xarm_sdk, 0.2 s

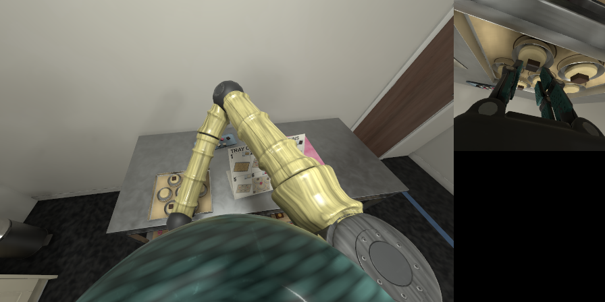R 470 52 869, 63 -12 -77, 20 98 1, 35. Base. Head -20 50. Camera 122 -26 1626, 60 -22 -77, -34 -94 0
arm.set_servo_cartesian([470.4, 52.4, 869.4, 179.6, 39.9, 168.2])
arm.set_gripper_position(268)
base.move(0.0, 0.0, 0.0)
head.move(-20.0, 50.0)

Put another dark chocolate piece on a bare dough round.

arm.set_servo_cartesian([470.5, 52.1, 869.4, 179.6, 39.9, 168.2])
arm.set_gripper_position(351)
base.move(0.0, -0.1, 0.0)
head.move(-19.9, 49.9)
